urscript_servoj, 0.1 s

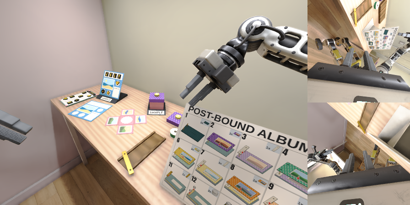R joints 103 53 -82 94 -49 80 50, 439 -137 1108, -6 66 -75, -10 -75 -65, 27. L joints 55 74 -33 101 -51 94 30, 380 276 1067, -4 -73 -68, -3 -68 74, 30. Torso joints 377. Base. Camera 130 -8 1276, 87 -8 -49, -9 -100 0
servoj([1.7903, 0.9263, -1.4324, 1.6487, -0.8471, 1.4025, 0.8714]) # right
rq_move(193) # right
servoj([0.9562, 1.2917, -0.5686, 1.7625, -0.8850, 1.6413, 0.5302]) # left
rq_move(184) # left
set_torso([0.377])
set_base([0.000, 0.000, 0.0000])

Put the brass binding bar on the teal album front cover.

servoj([1.7808, 0.7723, -1.4731, 1.6242, -0.9135, 1.4124, 0.8874]) # right
set_base([0.000, 0.000, -0.0002])
